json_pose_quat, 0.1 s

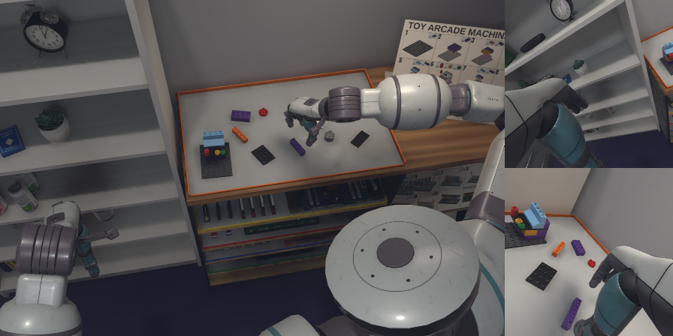R 712 -194 90, 2 1 -100, 99 16 3, 44, tips 21 14 153, 21 102 155, 8 54 93. L 561 473 274, 0 0 -100, -100 0 0, 119, tips 21 14 152, 30 -130 154, 6 -130 154. Camera 28 340 1183, 49 -26 -83, -47 -88 0
{"right": {"position": [0.712, -0.194, 0.090], "rotation": [0.007, 0.650, 0.760, 0.011], "gripper": 0.044, "thumb": [0.021, 0.014, 0.153], "index": [0.021, 0.102, 0.155], "middle": [0.008, 0.054, 0.093]}, "left": {"position": [0.561, 0.473, 0.274], "rotation": [0.000, 0.707, -0.707, 0.000], "gripper": 0.119, "thumb": [0.021, 0.014, 0.152], "index": [0.030, -0.130, 0.154], "middle": [0.006, -0.130, 0.154]}}

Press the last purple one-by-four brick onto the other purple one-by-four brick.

{"right": {"rotation": [0.007, 0.655, 0.756, 0.010]}}
